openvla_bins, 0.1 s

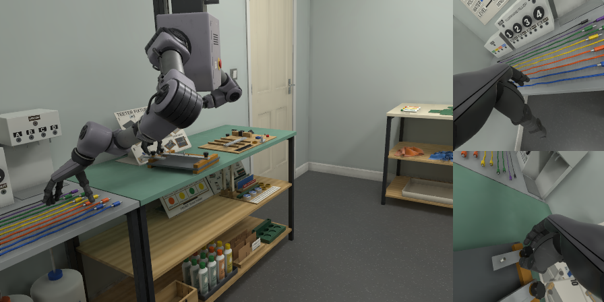R -366 4 1843, 5 96 27, -94 14 -32, 28, tips 15 25 124, 22 68 125, 5 68 125, -11 40 65, -27 38 58. L -464 145 1117, 4 96 26, 99 -2 -11, 96, tips 15 12 123, 26 -105 124, 5 -106 125, -16 -106 122, -40 -102 103. Base. Camera 541, -4 -97 -26

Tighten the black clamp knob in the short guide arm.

128 128 128 126 91 118 75 128 128 128 128 128 128 128 128 128 128 128 128 128 128 128 128 128 128 128 128 128 255 128 128 128 128 128 128 128 128 128 128 128 128 128 128 128 128 128 128
